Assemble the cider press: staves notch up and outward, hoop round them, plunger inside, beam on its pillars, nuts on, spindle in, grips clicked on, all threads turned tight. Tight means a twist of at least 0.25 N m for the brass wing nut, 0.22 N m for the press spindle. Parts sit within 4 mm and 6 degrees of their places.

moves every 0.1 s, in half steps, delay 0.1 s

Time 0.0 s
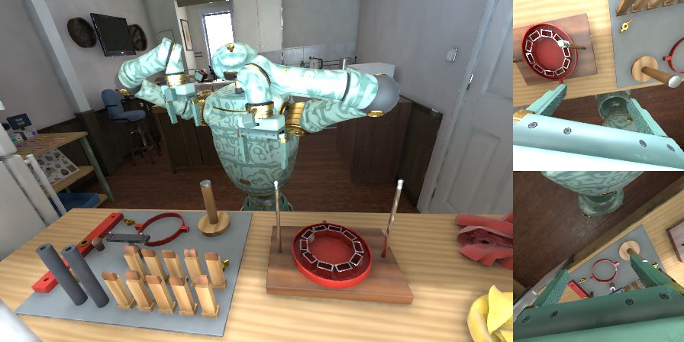C528 R432552448500600499586499448110e372517486 L497569390500600500414500551110e567531392

hold
R501494502 L501494502
R502484504e504484507 L502484504e501482506
R503470505e507468512 L502470504e504464512
R503458505498500501500e508456516 L502456504498500501500e503450514
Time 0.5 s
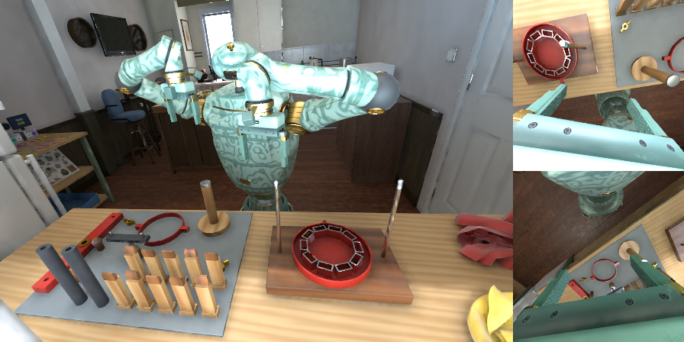C528 R432549448500600499585499448110e373513488 L497566390500600500414500552110e568527394

R502450504e512448518 L502448504e501444515
R501448502e512448518 L501448502e501444515
R500454500e510452515 L500454500e500450513
R500456500e509454513 L500454500e499452512
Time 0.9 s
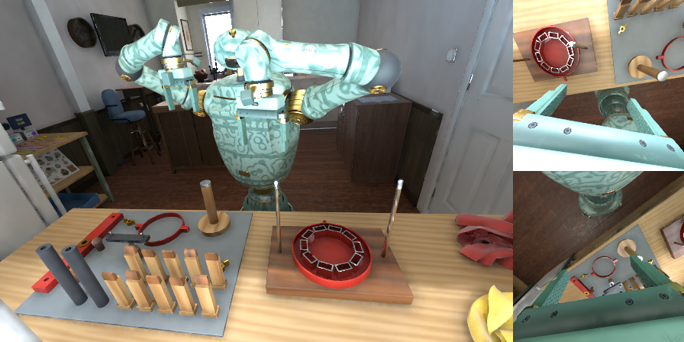C528 R432538449500600499586499448110e376502492 L498555391499600500414500552110e568515397

R500454500e509454513 L500456500e501452511
R501456502e508454511 L499458503e501452511
R501456502e508454511 L499456503e499450512
R500458500e508456511 L500456500e500452509
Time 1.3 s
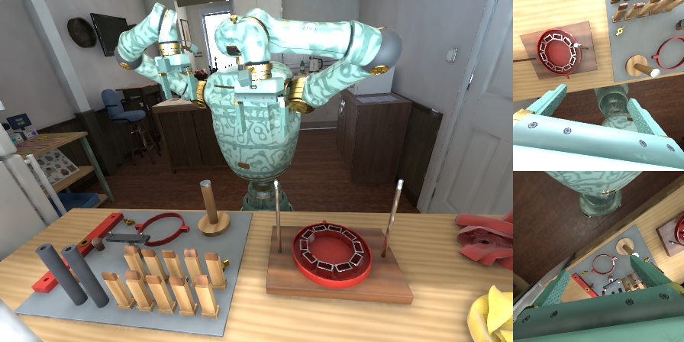C528 R432528449500600499586499448110e378492494 L498545391499600500414500552110e568504399

R500460500e507458510 L500460500e500456509
R500460500e507458510 L500462500e500456509
R500460500e507458510 L500460500e500456509
R500462500e506458508 L500460500e499456507
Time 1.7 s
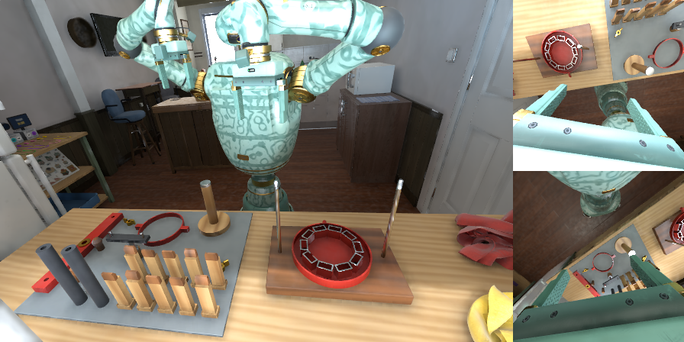C528 R432521449500600498586499448110e379485496 L498538390500600500414500551110e568497401

R499466498502500499500e504460507 L500466500e498456505
R499476498e503466505 L499476498e500464504
R499488498 L499488498e499480503
hold
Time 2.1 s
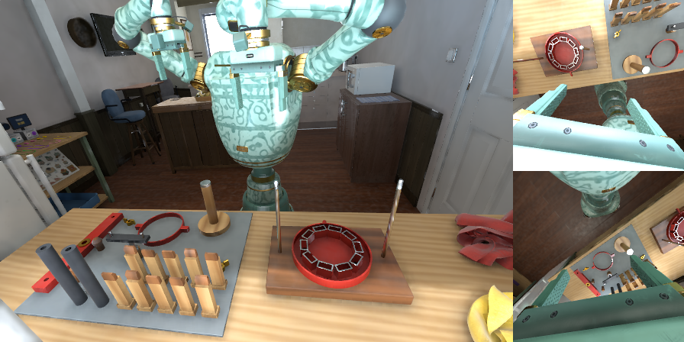C528 R432515448500600499586499448110e380476497 L498532390500600500414500552110e568488402

hold
L500498500500500500500
hold
hold
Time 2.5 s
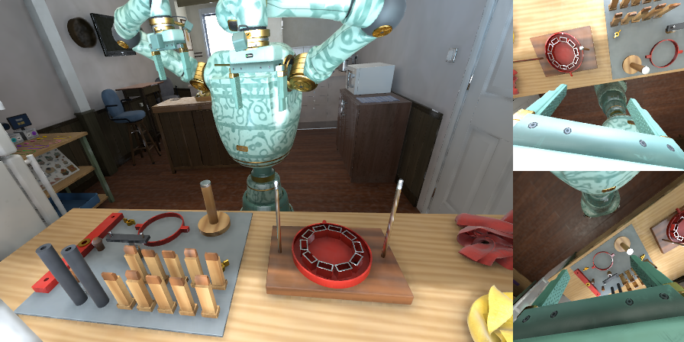C528 R432515448500600499585499448110e380477497 L497532390500600500414500552110e568488402

B500500503
B501500510
B501500519
B501500528
